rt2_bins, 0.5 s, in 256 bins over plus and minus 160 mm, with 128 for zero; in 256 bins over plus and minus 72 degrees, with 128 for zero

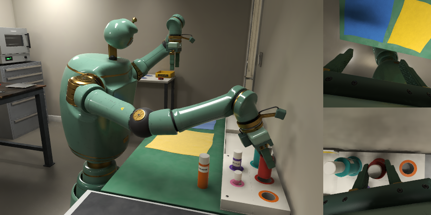R 753 -294 961, 46 11 -88, 25 -97 0, 37. L 348 221 1174, 0 0 -100, 0 -100 0, 110. Base. Camera 616 -1005 1316, -25 93 -28, 96 27 1

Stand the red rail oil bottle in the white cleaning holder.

0 129 127 110 128 128 128 193 128 128 128 128 128 128 0 128 128 128
